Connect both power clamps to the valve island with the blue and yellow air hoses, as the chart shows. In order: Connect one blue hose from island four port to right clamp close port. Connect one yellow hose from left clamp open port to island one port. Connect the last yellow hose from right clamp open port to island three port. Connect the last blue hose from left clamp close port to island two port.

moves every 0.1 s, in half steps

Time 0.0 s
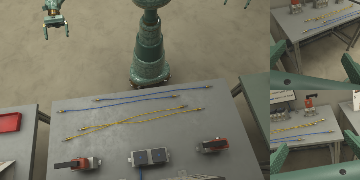C566 R373695426516527405402495482110e413665530 L645696478456536418416516553110e619660572

hold
R500504500 L500504500
R500514500e498510501 L500514500e504506502
R500526500e495522504 L500526500e508516504
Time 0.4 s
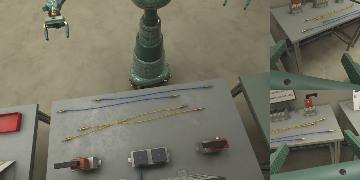C566 R373698426516527405402495482110e413665530 L645699478456536418417516553110e620660572

R500538500e497534502 L500538500e508528504
R500546500e499540498 L500546500e506536501
R500550500e500542497 L500550500e504538499
R500544500e499540498 L500544500e503536500
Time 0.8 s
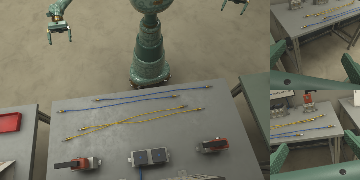C566 R374708426516527405402495482110e412674530 L645709478456536418416516553110e621668572

R500540500e500538500 L500540500e503536500
R500540500e499538498 L500540500e503536500
R500540500e499538498 L500542500e503536500
R500540500e499538498 L500542500e500538500
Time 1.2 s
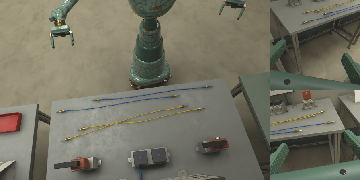C566 R373717426516527405402495482110e412682530 L645718478455536418417516553110e622675572

R500540500e500538500 L500540500e500536500
R500540500e500538500 L500538500e501536502
R500540500e500538500 L500538500e501536502
R500540500e500538500 L500538500e502538499
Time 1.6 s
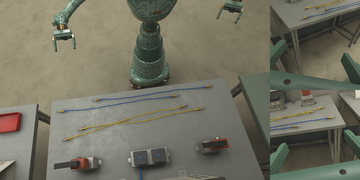C566 R373726426516527405402495482110e412691530 L645727478456536418416516552110e622684572

R500540500e500538500 L500540500e502538499
R500536500e500538500 L500536500e501536502
R500526500e500534503 L500528500e502532503
R500514500e498520504 L500516500e501518502
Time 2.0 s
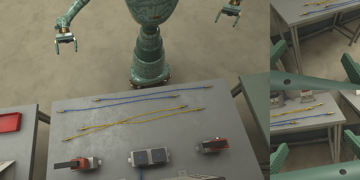C566 R374733426516527405402495482110e412699530 L645734478456536418416516553110e622691572

hold
hold
hold
L500500500
hold
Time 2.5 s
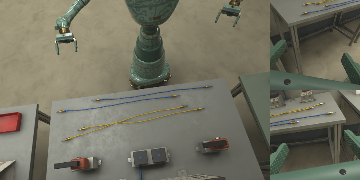C566 R374733426516527405402495482110e412699530 L645734478456536418417516553110e622692572

B501499500
B504498499
B509495498
B514492498
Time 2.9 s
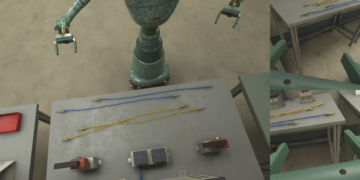C566 R372733424516527405402494482110e411699528 L644734475455536418417516553110e622692570

B519489497
B523487496
B526485495
B530482495
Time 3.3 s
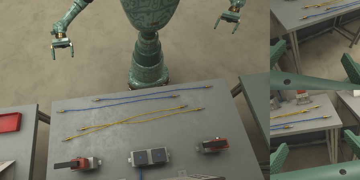C566 R368733414515527405402495483110e408699519 L640734461454536419417516554110e619692558

B534480494
B537479493
B539477493
B541476493
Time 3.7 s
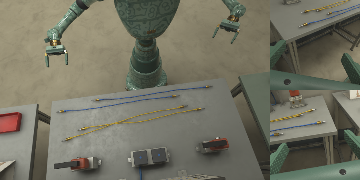C566 R360733399513527405401495485110e403699504 L634734441453536420418516556110e615692539

B543476493
B543475492
B543475492
B543475492
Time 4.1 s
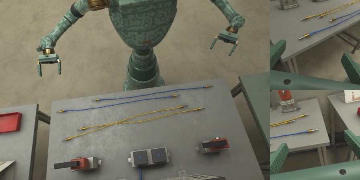C566 R351733382511527404401495488110e396699486 L625734417451536421420516557110e609692516

B542475493
B541476493
B539478493
B536479494
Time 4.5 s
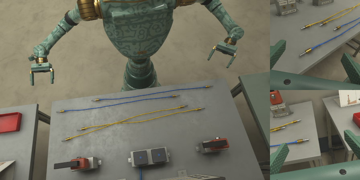C566 R342733366509527404401495490110e390699469 L617734395449536422421516559110e603692494

B533481494
B530483495
B526485495
L501500502 B522487496
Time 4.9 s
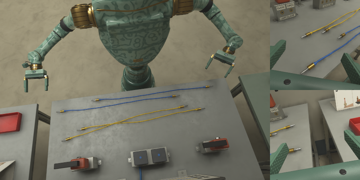C566 R336733355507527404401495491110e385699456 L611734380448536423422516560110e598692478

B518489497
B514492498
B509495498
hold
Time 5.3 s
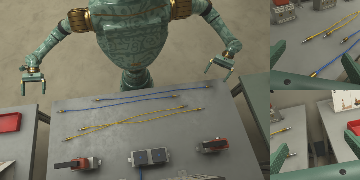C566 R333733350506527404400495492110e382699450 L609734373447536423422516561110e595692471

hold
hold
hold
hold
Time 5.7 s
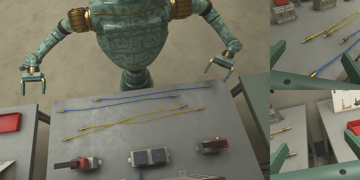C566 R333733350506527404400495492110e382699450 L609734374447536423422516561110e595692470

hold
hold
R502500499500502500500 L500498497498498504500
R503504495500504500500 L499494493496494508500
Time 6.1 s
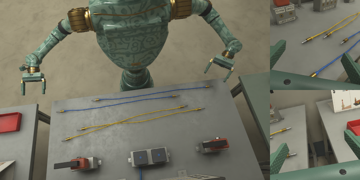C566 R333733350505527404400495493110e382699450 L609734373447534422421515560110e595692470

R505508491497508500500 L499490488493490513500
R507510487494512499500 L498486484490486520500
R510512484494516499500 L496482478489482524500
R514512482494516499500 L496480475487480528500
